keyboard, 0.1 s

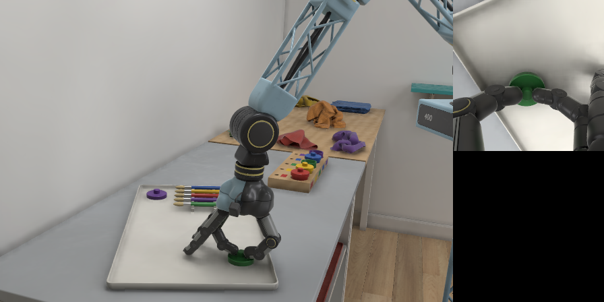R 48 492 1002, -5 100 2, -94 -5 34, 12, tips 0 -21 156, 30 106 172, 0 15 159, -30 112 167. Base. Camera 510, 1 25 97, 100 -4 0

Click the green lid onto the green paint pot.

> x12 thumb 0 2 0 middle 0 -1 0 ring 0 -2 2
